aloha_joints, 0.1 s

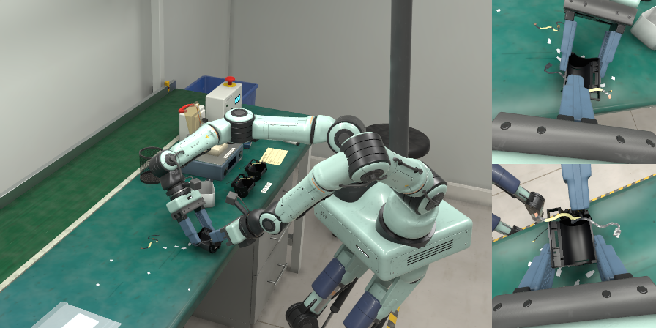R joints 37 71 73 69 133 -84 -97, 421 -110 792, -29 58 -76, 86 51 6, 55. L joints 9 39 23 117 124 16 -7, 404 -53 820, 40 -72 -57, -87 -49 0, 0. Torso joints 279. Camera 985 1323 1774, -39 -81 -44, -91 41 4
[0.154, 0.684, 0.398, 2.047, 2.168, 0.278, -0.125, 0.00, 0.640, 1.239, 1.277, 1.211, 2.316, -1.461, -1.694, 0.59, 0.279]

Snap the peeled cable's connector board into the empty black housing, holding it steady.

[0.191, 0.655, 0.431, 2.068, 2.134, 0.262, -0.096, 0.03, 0.641, 1.239, 1.277, 1.212, 2.316, -1.460, -1.694, 0.53, 0.279]
